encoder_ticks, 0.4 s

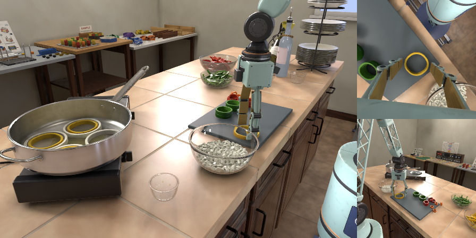R joints 75 13 140 0 27 -26, 148 -428 46, 0 0 -100, 75 66 0, 103. Torso joints 54. Base. Camera 1004 -106 493, -73 -53 -43, -59 81 0
2897,2199,3642,2048,2350,1756,103,54,0,0,2048

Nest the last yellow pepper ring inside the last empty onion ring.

2897,2199,3642,2049,2351,1756,82,54,0,0,2048
